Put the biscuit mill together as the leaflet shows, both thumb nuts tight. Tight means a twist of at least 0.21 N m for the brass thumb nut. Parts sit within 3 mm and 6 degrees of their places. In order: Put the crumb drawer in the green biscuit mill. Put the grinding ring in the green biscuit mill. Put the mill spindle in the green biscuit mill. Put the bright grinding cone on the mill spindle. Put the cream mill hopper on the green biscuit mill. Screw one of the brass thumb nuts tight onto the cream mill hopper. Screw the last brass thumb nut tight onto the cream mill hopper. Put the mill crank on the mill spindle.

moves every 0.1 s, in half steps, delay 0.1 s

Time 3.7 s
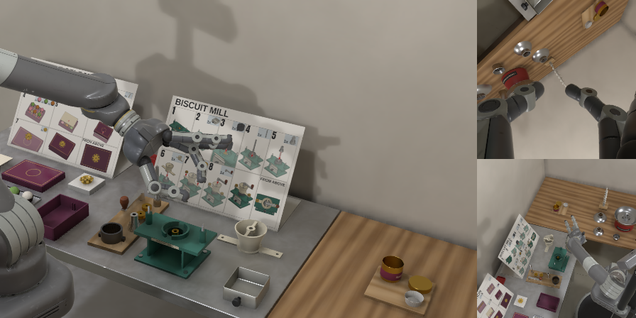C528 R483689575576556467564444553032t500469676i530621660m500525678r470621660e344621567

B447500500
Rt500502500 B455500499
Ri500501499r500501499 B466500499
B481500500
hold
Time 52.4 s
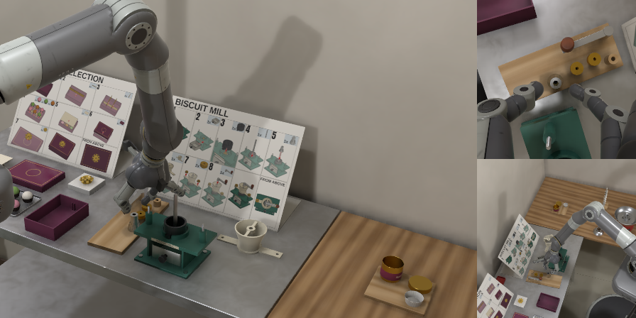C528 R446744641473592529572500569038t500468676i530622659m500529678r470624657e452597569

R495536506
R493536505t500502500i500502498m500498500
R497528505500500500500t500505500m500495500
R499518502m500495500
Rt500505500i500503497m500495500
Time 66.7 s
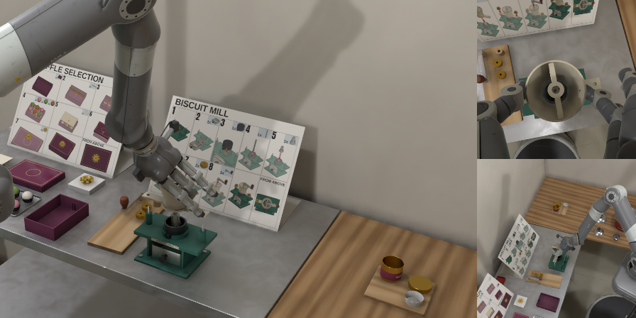C528 R473717618534584543578500438072t500449676i530597676m500545678r470601674e456573539

R498508499500502500500
hold
hold
R498502499501500498500
R498506499
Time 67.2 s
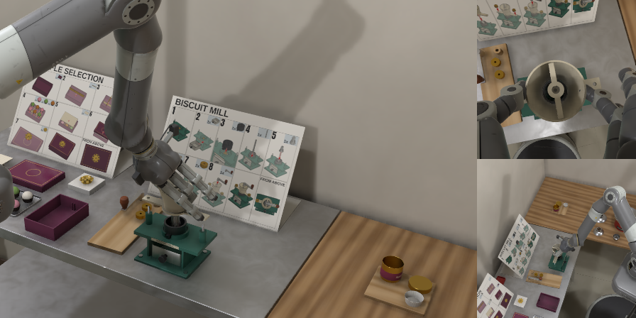C528 R473719618534584543578500437072t500449676i530597676m500545678r470601674e457575540

R498514499501502498500
R500518500
R500522500
R500522500
R500522500
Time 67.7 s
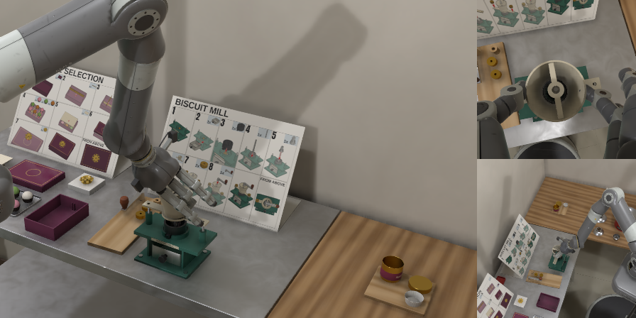C528 R473724618536583543577499437072t500449676i530597676m500545678r470601674e460580541

R500522500
R498520499e513526496
R498514499e512520495
Re505510498
hold
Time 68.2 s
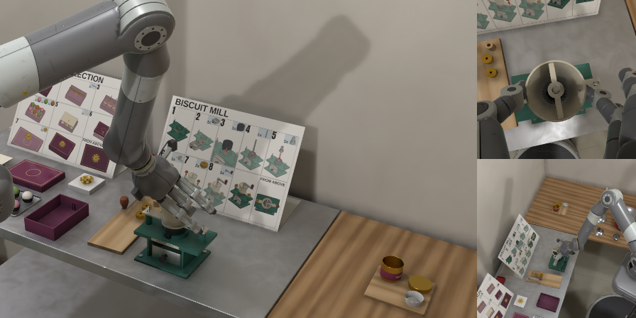C528 R472729618536583543577499437072t500449676i530597676m500545678r470601674e463586541

R500500500
hold
Rt500506500i500499500m500488499
Rt500502500m500496500
R500498500t500499500i500501500m500501500
Rt500498500i500501500m500502500
Rt500497500m500503500
Rt500496500m500504500
Rt500488500i500513492m500514500r500512493
Ri500520487r500514491
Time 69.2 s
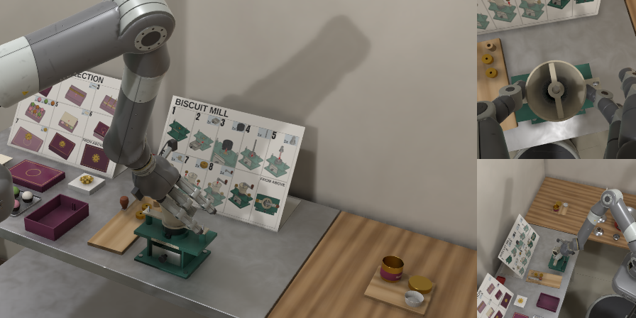C528 R472729618536583543577499437079t500446676i530598676m500548678r470601674e463586541

R500496500t500492500i500520487r500512492
R499492497i500515489r500512490
R497484496i500509493r500513490
R497474496i500506495
R497464501500498500500r500508493
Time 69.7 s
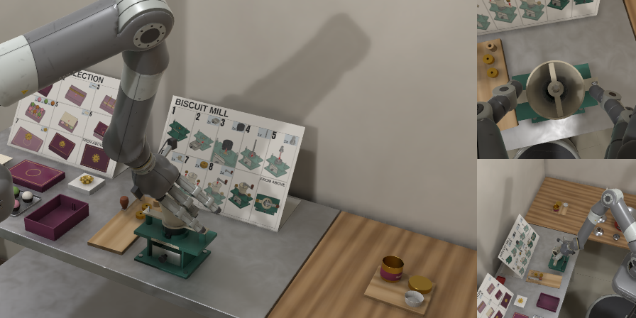C528 R472727618536583543577499437101t500437676i530621660m500561678r470617664e462584540

R497460505500496500500i500502498
R497464514497492501500
R497474528496488500500t500501500
R500488545493482501500t500509500m500492500
R500504558492476503500t500512500m500489500
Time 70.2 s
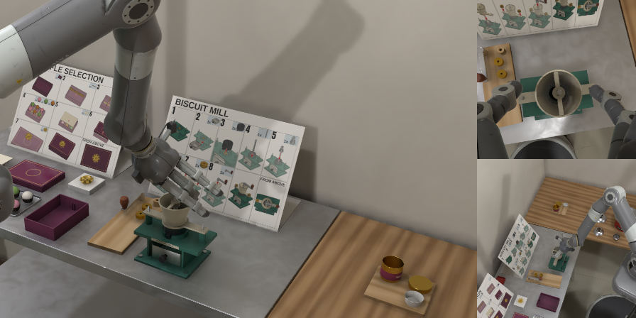C528 R472718621533584544581499441101t500437676i530624657m500561678r470624657e456574541

R497516568490468502500m500489500
R494528573488462501500t500507500m500488500
R486534576486460502500t500504500m500488500
R479538572486458502500t500505500m500488500
R469542565486454502500t500511500m500488500
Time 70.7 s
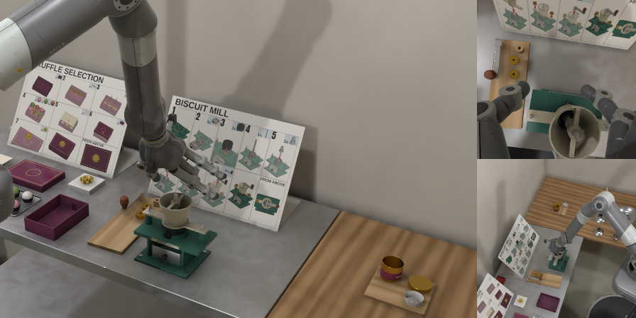C528 R469724642516589542596495474072t500449676i530625657m500544678r470624657e443578567

R464546553486452502500t500512500m500487500
R456548543486454502500t500512500m500494500
R448550532484454501500t500512500m500494500
R445550519486458502500t500502500m500496499
R450550510488464501500t500504499i500496503m500490498r500497503
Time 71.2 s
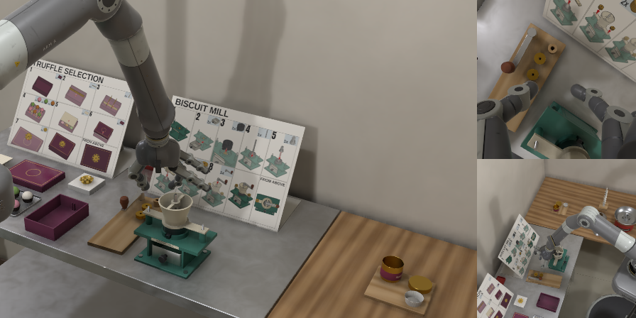C528 R458736653498594533599496515047t500462676i530625657m500532678r470624657e433588583

R460544504490472502500t500501500i500500501m500499500r500500499
R468536502493480501500t500505499i500499501m500496499r500499501
R478526500497488501500t500504500i500502498m500504501r500501499
R489518499500494500500t500502500i500501500m500499500
R498508499500498500500t500502500i500501499m500503500r500503497
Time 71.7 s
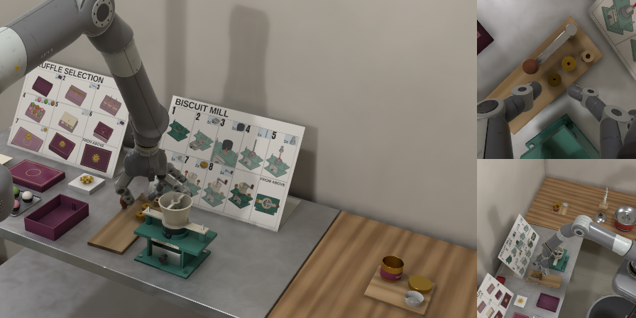C528 R448748655490597524592500539036t500467676i530623658m500526677r470622660e429598590

Rm500502500r500503497
Rr500503497
Rr500504496
R500500500
R500504500
R499512502
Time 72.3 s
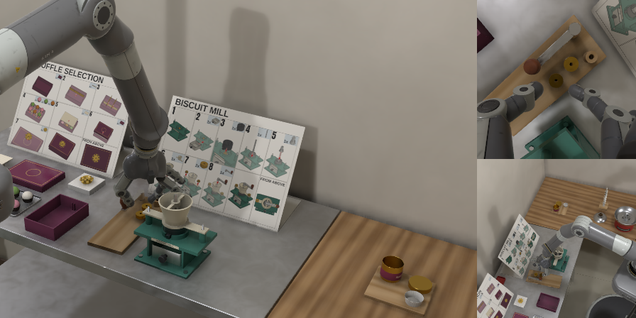C528 R447749655490597524592500540037t500468676i530624657m500529678r470622659e429599590

R499522502
R498532504
R499536506
R498536504r500503497
R498528504t500504500m500496500
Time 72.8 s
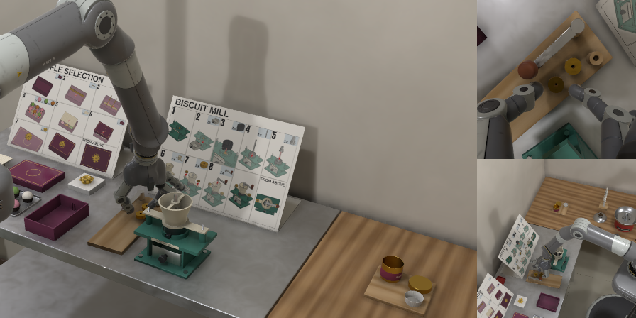C528 R447756655489597524592500540037t500468676i530624657m500529678r470622659e429605592

R499518502
R499508502t500504500m500496500r500503497
Rt500504500m500496500
R500502500t500504500m500496500
Rt500504500m500496500
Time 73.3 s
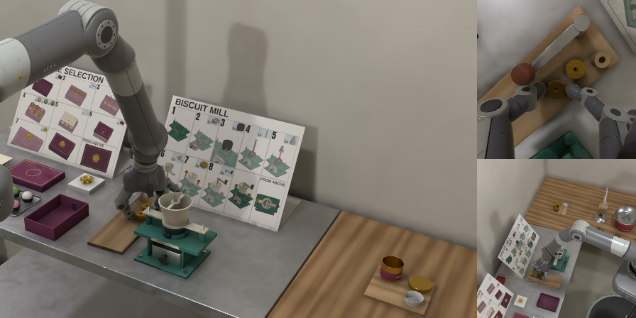C528 R447760656489597524592500540029t500472676i530624657m500524678r470621660e430610592

Rt500504500m500496500
Rt500504500m500501500
Rt500502500i500500501m500496499
Rt500505498i500495504m500491497r500501499
Rt500508497i500493506m500485495r500496503
R503498499t500509497i500490509r500493505
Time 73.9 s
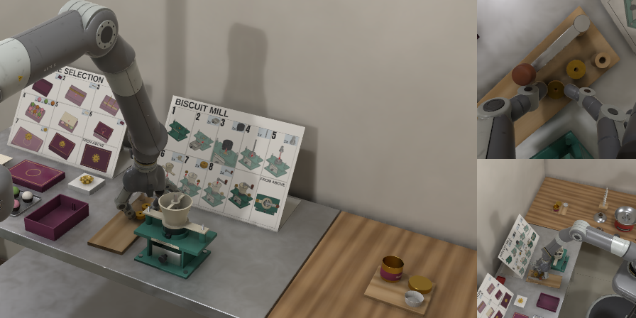C528 R447760656489597524592500540023t500474676i530621660m500521678r470620661e430609592

R503492499t500510497i500493505m500486495r500493505
R505478498500504500500t500508497i500495504m500489496r500496503
R512464499500508500500t500505499i500494504m500493498r500499500
R522448500500516500500t500504499i500495503m500495499r500503498
R532434498500524500500i500498501
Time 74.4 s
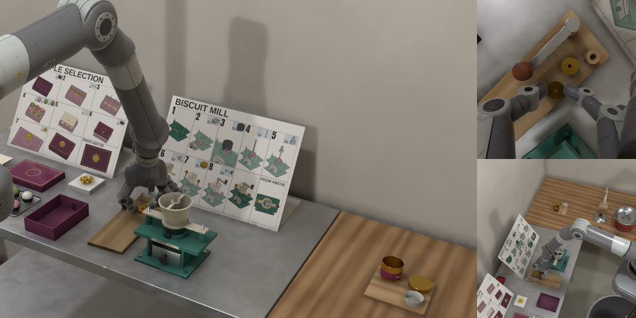C528 R449754656491597525594500535023t500475676i530609669m500521678r470607671e429605592

R543424495500534500500i500499501m500493498r500505496
R552420491500542500500t500506498i500497502m500491497r500503498
R559422485500550500500m500490496r500501499
R564424481499554502500t500508498i500499500m500489496
R561428473497558501500i500499500m500487495r500501499
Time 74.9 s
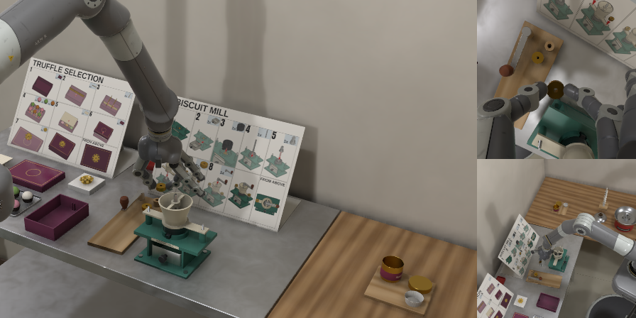C528 R463733653501596527600500496022t500475676i530604672m500520678r470607671e425589589

R559436467498560499500t500510497i500498501m500486495r500502499
R555446463500562500500i500495503
R552456455500562500500i500495503
R548466446498562499500t500509497
R542476440498562499500
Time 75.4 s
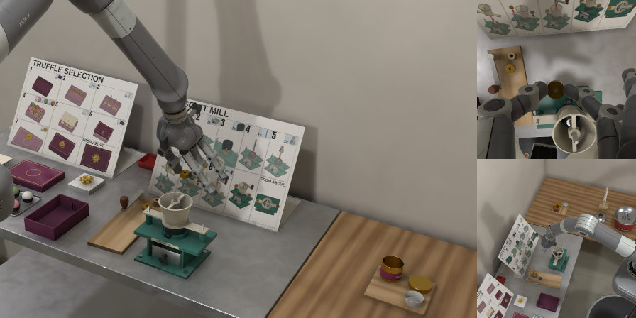C528 R479718642515596522581501441022t500475676i530601674m500520678r470607671e415578589

R538488434498562499500
R534500428498562499500
R527514424498560499500
R521524423498556499500
R515534431498548499500
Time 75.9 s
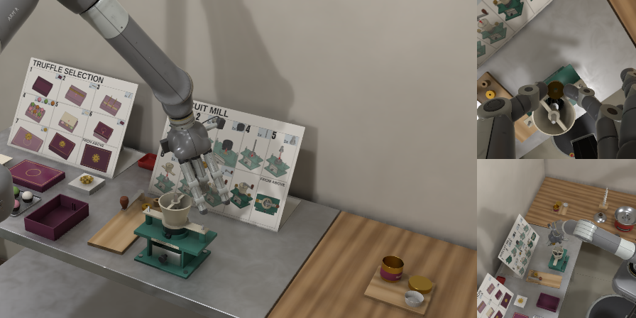C528 R488717623524597509534501406022t500475676i530600675m500520678r470607671e407579592

R513540444498538499500
R507542459498528499500
R505538473500516500500
R501528485500508500500
R501520494t500508497m500489496r500501499
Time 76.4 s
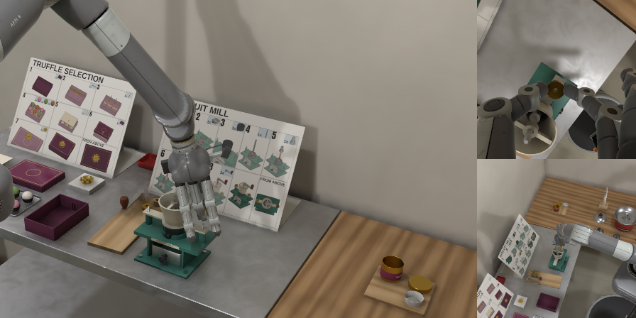C528 R491728610526597502507500400022t500475676i530600675m500520678r470607671e407587596

R499512502t500505498m500493498
Rt500504499i500501499m500495499r500503498
Ri500503498r500506496
Rm500494498
Ri500501499r500505496
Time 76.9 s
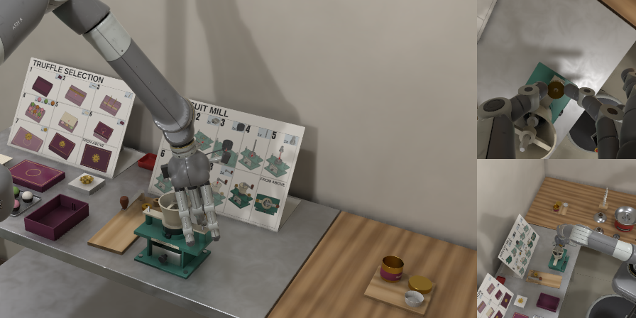C528 R491730610526597502506500400023t500475676i530601674m500521678r470607671e408589597

R501500498
R504502497
R504508497
R503514499i500501499r500506496
R500516500
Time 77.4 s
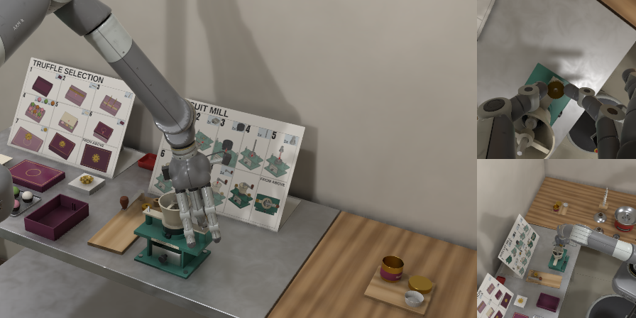C528 R491731610526597502506500400023t500475676i530601673m500521678r470606672e409590597

R500514500
R500512500
R500510500
R500508500
hold
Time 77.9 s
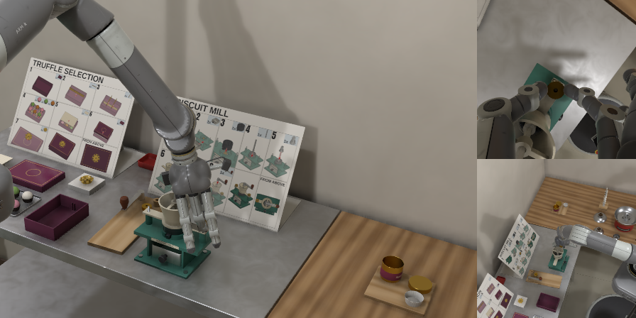C528 R491735610526597502506500400023t500475676i530602672m500521678r470610669e410592597

Rm500493498
Rt500506498i500498501m500492497r500501499
Rt500507498i500496502m500490497r500499500
R500502500500508500500t500512496i500498501m500482494r500501499
R500502500500524500500t500518493i500499501m500473488
R500500500498532499500t500521491i500498501m500470486r500504497
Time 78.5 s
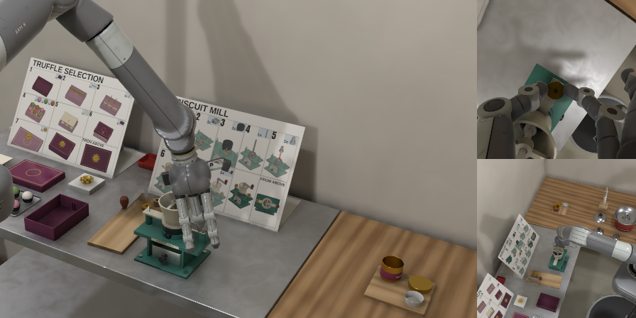C528 R491735610526597501501500400022t500475676i530599674m500520678r470606672e410593598

R499500502498534499500t500522491i500496502m500470486r500503498
R499500502500534500500
R500500500500534500500t500521492r500503498
R500502500500534500500i500498501
R500502500500534500500t500520492m500471487
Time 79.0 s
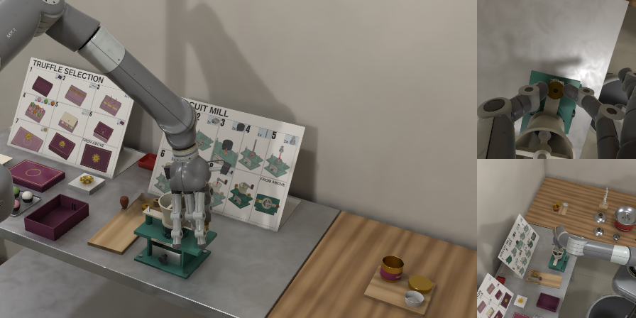C528 R491735610524597492469500405020t500476675i530596675m500520677r470605672e400603603

R500502500502522505500t500510497i500499500m500486495r500501499
R503502499504504513500t500499500i500501500m500500501r500501500
R504502497508492520500t500498500m500501500
R504502497509488522500t500497500m500502500r500502499
R504502497509488522500
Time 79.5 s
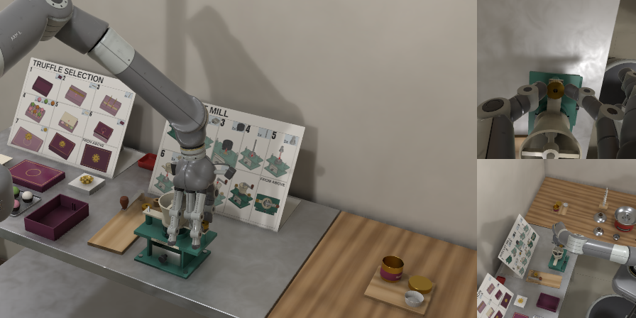C528 R491735610513599493460499408025t500473676i530597676m500521678r470605672e405604603

R504500497511488522500i500501499m500502500r500501500
R494498512510492516500m500502500r500501499
R477496536
R465498520t500501500i500503499r500503498
R467500477t500502500m500498499
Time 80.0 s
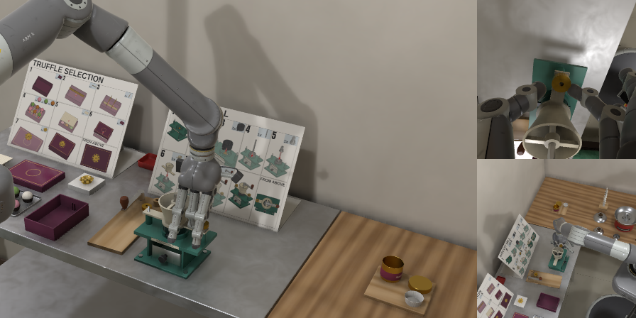C528 R488735614500600500466500406031t500472676i530597675m500526678r470603674e415601598

R510500445t500501500i500510495r500508495
R565500448i500516490m500501500r500514490
R581500483t500501500i500516490r500510493
R561502517t500508498i500512491r500507495
R497500550500500500500t500505499i500507494r500506495
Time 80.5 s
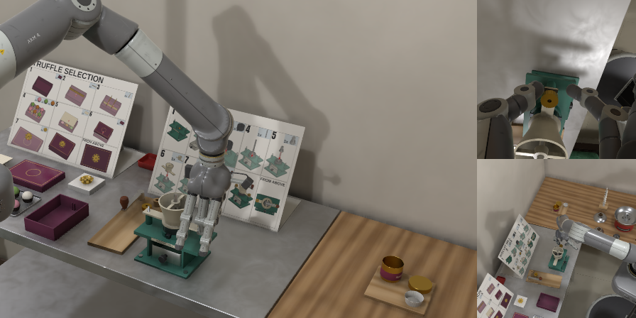C528 R497735607500600500466500406032t500470676i530615665m500525678r470614666e421601595

R436498551t500502499i500506495r500506495
R422500517i500506495e443478520
R444500474i500504497m500492498r500505496e465472507
R506500445t500499500i500502498m500496499r500505496
R564500449i500502499m500499500r500505496
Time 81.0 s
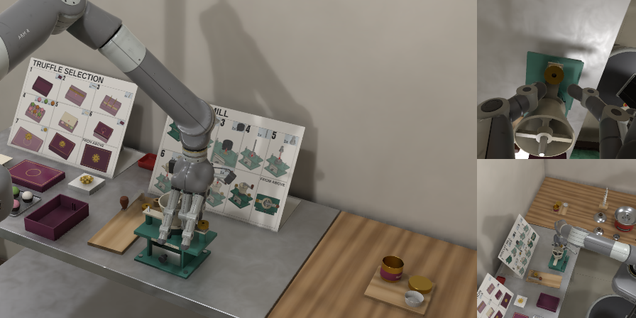C528 R485735610501600500467500406030t500473675i530623658m500526678r470619662e413599598

R581500483t500501500r500504496
R561502517t500508499r500503497
R499498551
R436498551t500502500
R422500517
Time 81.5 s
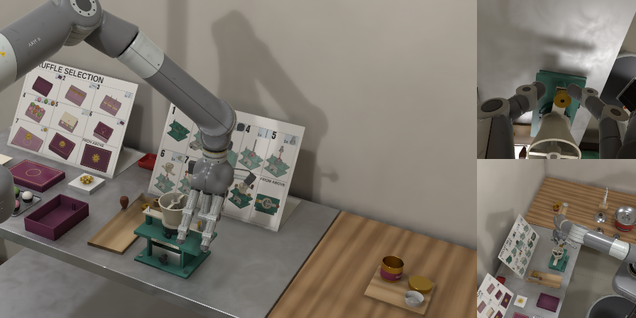C528 R495735612500600500467500406034t500472676i530624657m500530679r470624658e420604596

R443500476m500492498
R506500445
R562500449m500499500
R579500482
R558502518t500508498
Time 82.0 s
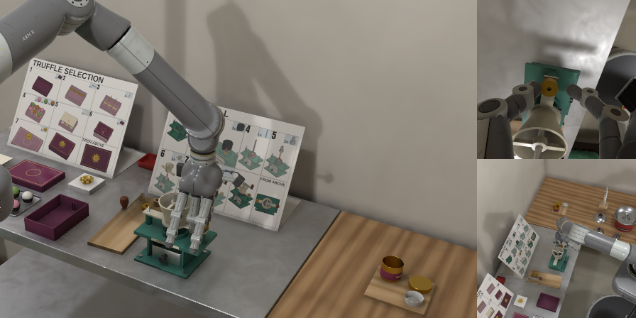C528 R493735607501600500467501406036t500466677i530624657m500525678r470624657e418599597

R499500551
R436500551t500502500
R423500515
R443500476i500500499m500492498
R506500445
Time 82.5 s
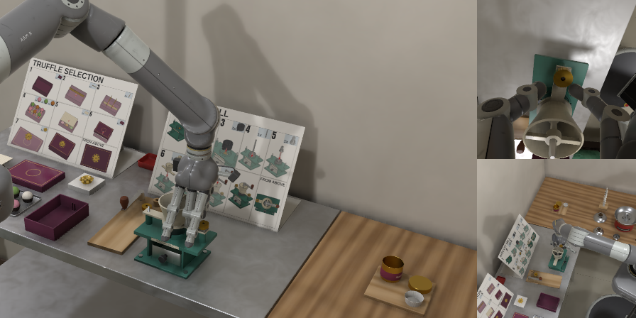C528 R486735613501600500467500406031t500473676i530624657m500527679r470624657e414601598

R562500449i500501499m500499500
R581500483t500501499
R561502517t500508498
R525500540
R503498524t500502500
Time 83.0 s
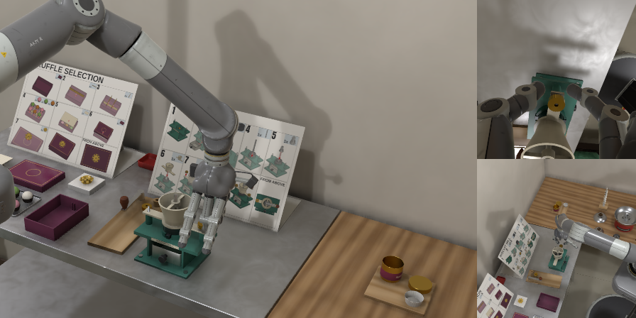C528 R498735610500600500467500406031t500471676i530625656m500525678r470624657e422603595

hold
hold
R503500499
hold
R490500506
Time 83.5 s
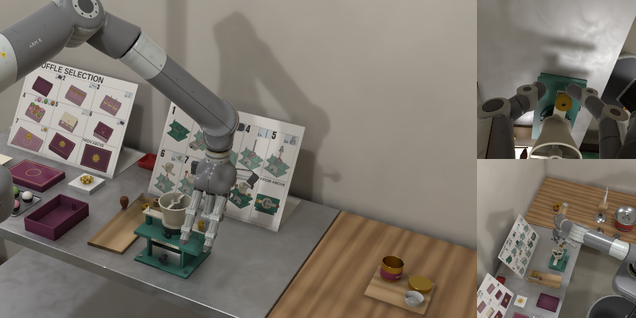C528 R499735612500600500467500406030t500473676i530625657m500525678r470624657e422605596

R452500520
R422500525
R425500498
R469500460m500492498e485474499
R535502444m500498499
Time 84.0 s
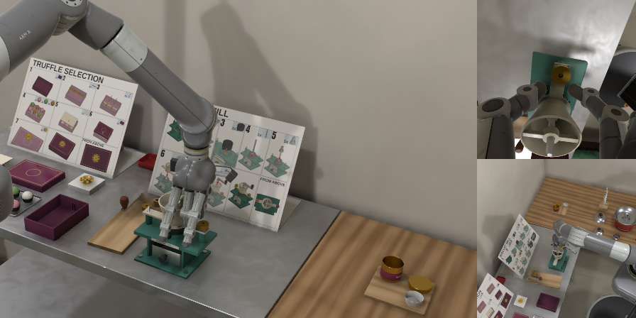C528 R485735612501600500467500406031t500473676i530625657m500527679r470624657e414600598

R578500461
R574500500t500503499
R529502540t500506498
R466498554t500502499
R423500537
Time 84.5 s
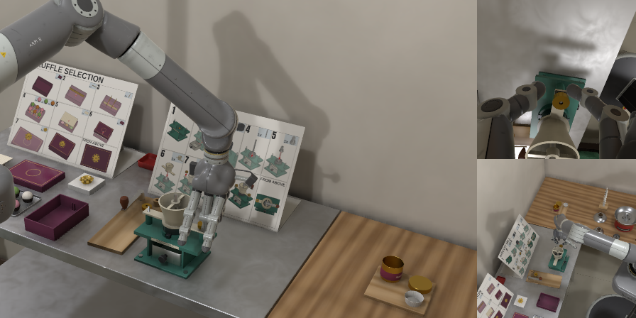C528 R497735612500600500467500406031t500472676i530625657m500526678r470624657e421604596

R427500499
R470500458m500491498
R535500444m500498500
R575500462
R572500499
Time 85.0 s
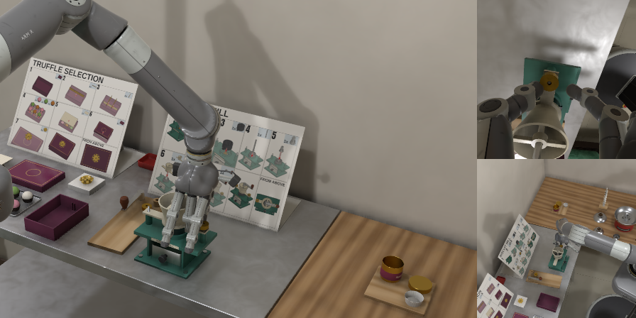C528 R490735608501600501467501406036t500466677i530625657m500525678r470624657e416599597

R529502540t500507499
R467498555t500503500
R423500537t500501500
R428500497
R471500456m500491498
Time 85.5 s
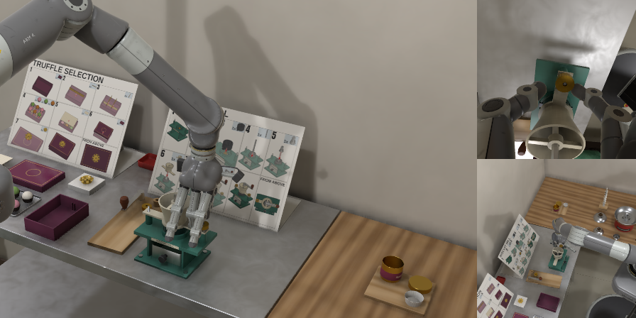C528 R487735615500600500467500406033t500473676i530625657m500529679r470624657e416602598

R535500444m500498499
R576500465
R574500500
R529502540t500507498
R466498554t500502499
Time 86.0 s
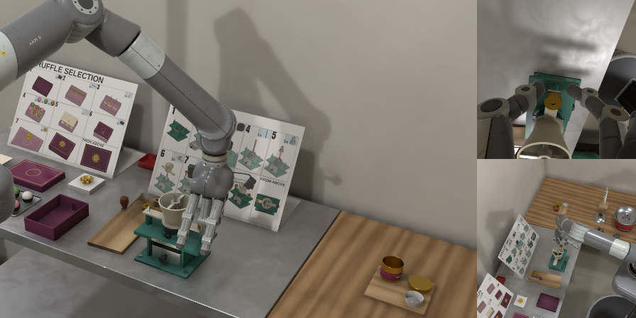C528 R498735609500600500467500406031t500471676i530625657m500525678r470624657e422602595

R423500537e438486525
R428500497
R471498456m500491499
R535500444m500498500
R577500463
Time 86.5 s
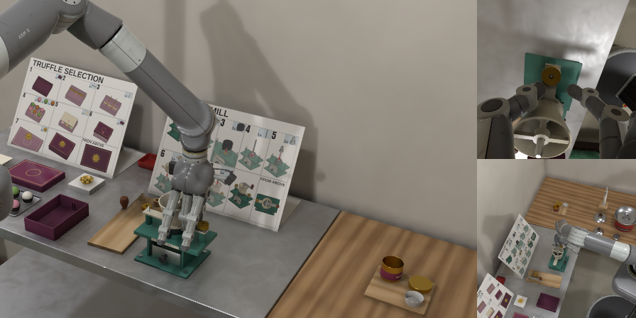C528 R486735609501600500467501406031t500471676i530625657m500525678r470624657e414599598

R572502499
R527502539t500507499
R466498554t500503500
R425500538t500501500
R427500499
